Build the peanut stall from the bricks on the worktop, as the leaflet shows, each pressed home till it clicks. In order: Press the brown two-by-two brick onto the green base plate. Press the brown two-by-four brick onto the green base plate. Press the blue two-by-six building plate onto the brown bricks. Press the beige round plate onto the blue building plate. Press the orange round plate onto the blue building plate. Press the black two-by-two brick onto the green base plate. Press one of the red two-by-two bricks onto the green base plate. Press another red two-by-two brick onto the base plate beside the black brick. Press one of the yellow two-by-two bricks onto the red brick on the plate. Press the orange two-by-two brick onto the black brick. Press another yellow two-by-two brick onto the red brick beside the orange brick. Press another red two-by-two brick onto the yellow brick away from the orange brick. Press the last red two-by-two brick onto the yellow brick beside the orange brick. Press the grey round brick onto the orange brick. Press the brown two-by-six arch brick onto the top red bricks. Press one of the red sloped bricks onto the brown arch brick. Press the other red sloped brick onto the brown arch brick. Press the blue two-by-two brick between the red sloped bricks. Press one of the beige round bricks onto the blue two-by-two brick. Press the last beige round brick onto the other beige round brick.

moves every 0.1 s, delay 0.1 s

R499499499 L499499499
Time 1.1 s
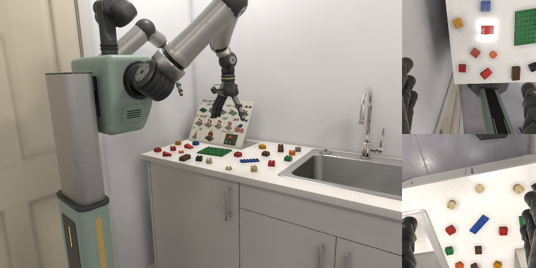C512 R529549570500600500429500570126t500425645i523574647m500574647r477574647e526447499 L456532687500600500572500431126t500576645i523426647m500426647r477426647e435451614

R499496499 L498496499
R499490500e500491503 L498490499e499492503
R498483500e501483504 L498483499e500484503
R498481500e502481504 L498481500e501482504
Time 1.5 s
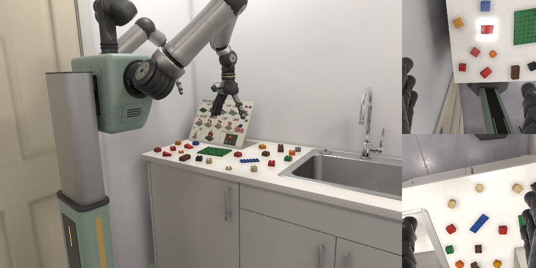C512 R529546570500600500429500570126t500425645i523574647m500574647r477574647e525446499 L456529687499600500572500431126t500576645i523426647m500426647r477426647e435450614

R498486499e501487503 L498487499e500488504
R499493499e501494503 L499494499e500495503
hold
hold
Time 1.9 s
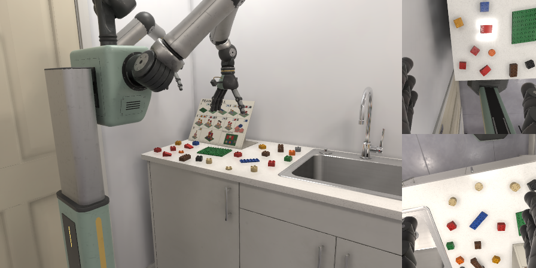C512 R529541570500600500429500570126t500425645i523574647m500574647r477574647e526440499 L456524687499600500572500431126t500576645i523426647m500426647r477426647e435444614

hold
hold
hold
Le493496503
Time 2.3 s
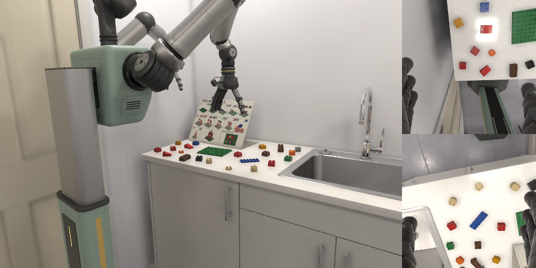C512 R529541570500600500429500570126t500425645i523574647m500574647r477574647e526440499 L456524687499600500572500431126t500576645i523426647m500426647r477426647e435444614

Le488490503
Le487489503
Le488489503
hold
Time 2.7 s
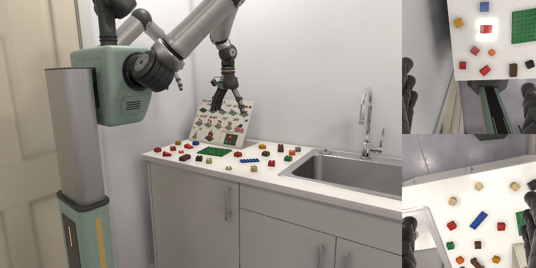C512 R529541570500600500429500570126t500425645i523574647m500574647r477574647e526440499 L456524687499600500572500431126t500576645i523426647m500426647r477426647e431440614

hold
hold
hold
B502495499
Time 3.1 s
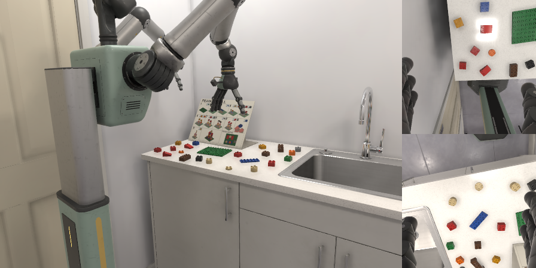C512 R529541570500600500429500570126t500425645i523574647m500574647r477574647e526440499 L456524687499600500572500431126t500576645i523426647m500426647r477426647e430438614

B507486496
B513476493
B518466490
B522457487
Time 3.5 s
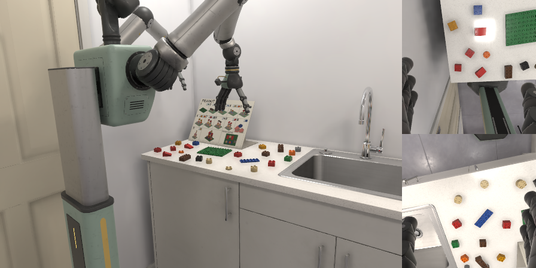C512 R536541566501600500430501571126t500425645i523574647m500574647r477574647e531440496 L465524685500600499572499430126t500576645i523426647m500426647r477426647e437438612

B525449485
B528444484
B529441484
B529442483
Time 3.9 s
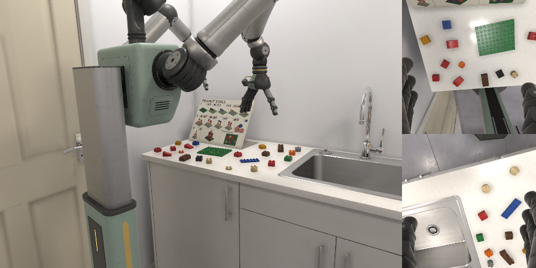C512 R563541552500600500433500574126t500425645i523574647m500574647r477574647e552440483 L498524674499600500568500427126t500576645i523426647m500426647r477426647e463438603

B528443483
B527446484
B525451486
B522457488
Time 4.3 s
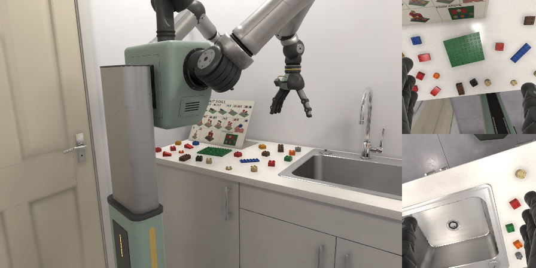C512 R590541536500600500437500577126t500425645i523574647m500574647r477574647e576440467 L531524660499600500564500424126t500576645i523426647m500426647r477426647e493438592

B517466490
B513474492
B507486496
hold
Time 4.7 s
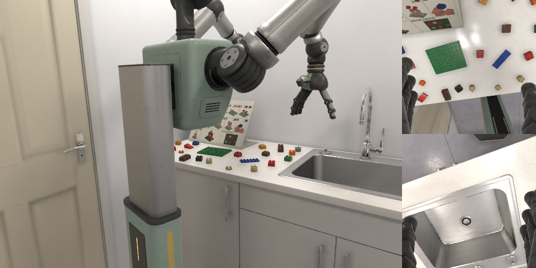C512 R605542526500600500439500579126t500425645i523574647m500574647r477574647e591440457 L550524652499600500562501422126t500576645i523426647m500426647r477426647e511438584

hold
hold
hold
hold
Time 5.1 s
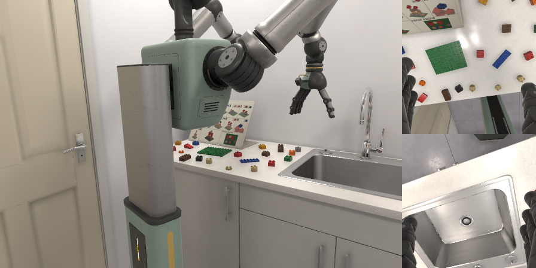C512 R603541527500600500439500579126t500425645i523574647m500574647r477574647e592440456 L547524653500600500563500422126t500576645i523426647m500426647r477426647e512438583

hold
hold
hold
hold
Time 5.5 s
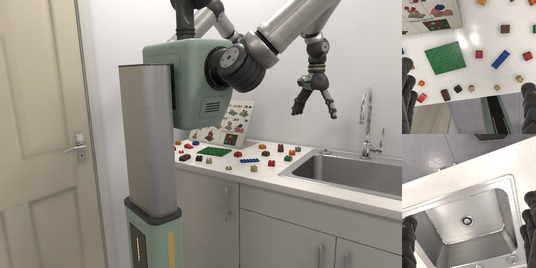C512 R605542526500600500439500579126t500425645i523574647m500574647r477574647e592440456 L549524652499600500562500422126t500576645i523426647m500426647r477426647e513438583

hold
Li500499500r500499500
Li500493497r500493497
Li500486493r500486493
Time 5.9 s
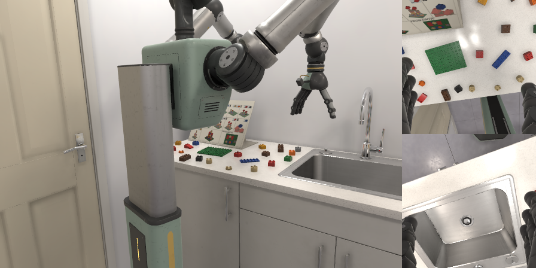C512 R605541526500600500439500579126t500425645i523574647m500574647r477574647e592440456 L549524653500600500562500422126t500576645i523425646m500426647r477425646e512438583

Li500482490r500482490
Li500480487r500480487
Li500485489r500485489
Li500490492r500490492
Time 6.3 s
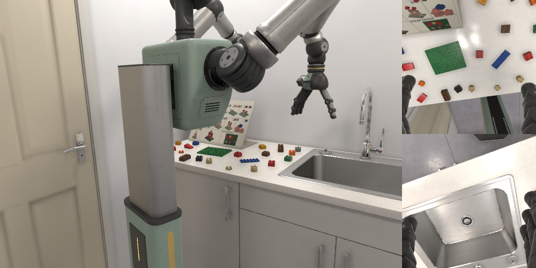C512 R605541526500600500439500579126t500425645i523574647m500574647r477574647e592440456 L549524653499600500562500422126t500576645i523404635m500426647r477404635e513438583

hold
hold
B500500498
B497500492
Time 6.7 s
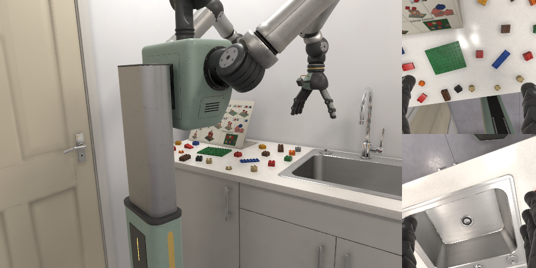C512 R605541526500600500439500579126t500425645i523574647m500574647r477574647e592440456 L549524653499600500562500422126t500576645i523398629m500426647r477398629e513438583

B493501482
B489502471
B485503460
B481504452
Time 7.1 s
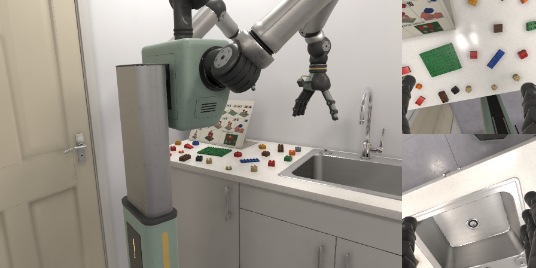C512 R603541517500600500444500583126t500425645i523574647m500574647r477574647e587440449 L556524646499600500557500418126t500576645i523398629m500426647r477398629e514438580

B478505443
B476505436
B473506429
B472506426
